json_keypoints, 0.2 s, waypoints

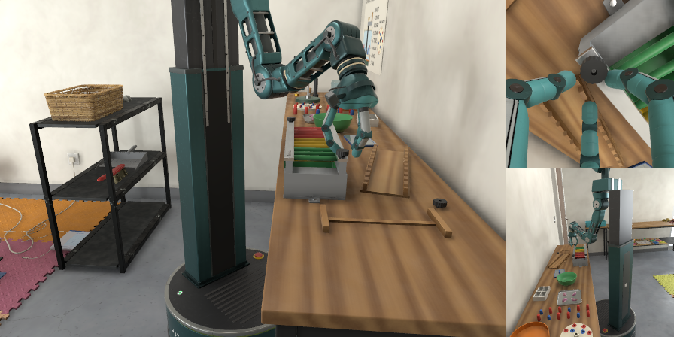R 518 -48 115, 0 0 -100, -92 38 0, 36, tips 0 -26 152, 23 14 153, -22 13 153. Base. Camera 1011 -737 355, -73 60 -33, 64 77 -1
{"arm": {"points": [518.5, -47.8, 234.6, 544.2, -58.4, 114.6, 492.6, -37.2, 114.7], "thumb": [0.0, -25.8, 152.4], "index": [23.4, 13.5, 152.5], "middle": [-22.3, 12.9, 152.6]}, "base": [0.0, 0.0, 0.000]}

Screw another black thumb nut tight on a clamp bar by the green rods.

{"arm": {"points": [517.2, -70.2, 234.7, 541.7, -80.1, 114.6, 492.5, -59.8, 114.7], "thumb": [0.0, -26.0, 152.4], "index": [19.1, 10.8, 151.1], "middle": [-21.4, 12.9, 152.3]}}
